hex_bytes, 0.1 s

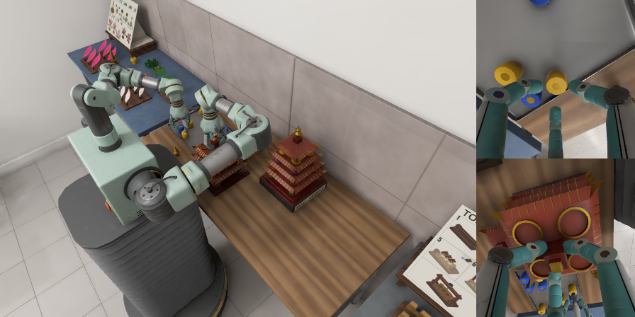R -153 923 949, 1 100 0, -99 1 10, 26, tips 0 -22 146, 18 9 146, -18 10 145. L -343 1048 1201, 1 100 0, 51 0 -86, 41, tips 0 29 146, 25 -14 146, -25 -15 146. Base. Camera 1118, -4 73 68, 100 6 0

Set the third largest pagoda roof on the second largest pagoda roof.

800800800800800800EA98007A68268408408267B384D8267F4807866800800800B53800800800800800800800800800800800800
